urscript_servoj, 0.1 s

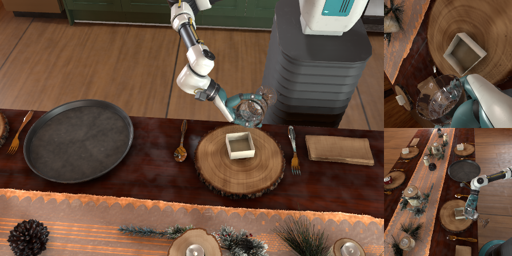R joints -3 74 113 129 -62 78, 390 -246 131, -10 99 7, 38 10 -92, 67, tips 15 11 124, 21 101 126, 4 86 125, -12 91 122, -27 92 108. Torso joints 254. Camera 1179 -374 932, -65 -6 -75, -8 100 -1
servoj([-0.0518, 1.2962, 1.9639, 2.2516, -1.0786, 1.3582])
rq_move(76)
set_thumb([0.015, 0.011, 0.124])
set_index([0.021, 0.101, 0.126])
set_middle([0.004, 0.086, 0.125])
set_ring([-0.012, 0.091, 0.122])
set_little([-0.027, 0.092, 0.108])
set_torso([0.254])

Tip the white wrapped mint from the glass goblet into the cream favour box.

servoj([0.0262, 1.1808, 1.9018, 2.2025, -1.2299, 1.4909])
rq_move(118)
set_thumb([0.019, 0.041, 0.119])
set_index([0.020, 0.092, 0.128])
set_middle([0.004, 0.075, 0.124])
set_ring([-0.012, 0.086, 0.122])
